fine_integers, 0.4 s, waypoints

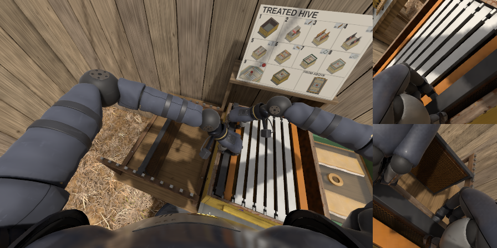R 487 -221 275, 13 -5 -99, 34 94 0, 8, tips 15 32 124, 15 65 125, 6 45 63, -10 43 56, -22 41 51. L 357 -173 274, 13 -5 -99, 34 94 0, 9, tips 16 -30 124, 15 -63 125, 6 -45 63, -10 -43 56, -22 -42 51. Base. Head 0 54. Camera 124 0 807, 58 0 -81, 0 -100 0
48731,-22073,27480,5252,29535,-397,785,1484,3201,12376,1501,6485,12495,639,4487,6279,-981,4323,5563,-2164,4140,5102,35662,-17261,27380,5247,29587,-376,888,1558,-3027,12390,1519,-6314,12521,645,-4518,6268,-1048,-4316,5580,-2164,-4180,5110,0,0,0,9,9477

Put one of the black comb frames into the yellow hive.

48618,-22092,27116,5377,29515,-397,0,2154,7127,10268,2368,2333,10117,635,4461,6338,-994,4351,5539,-2123,4140,5104,35676,-17279,26965,5387,29526,-385,0,2089,-7138,10287,2462,-2125,10030,640,-4448,6258,-1074,-4354,5548,-2115,-4174,5111,0,0,1,7,9475
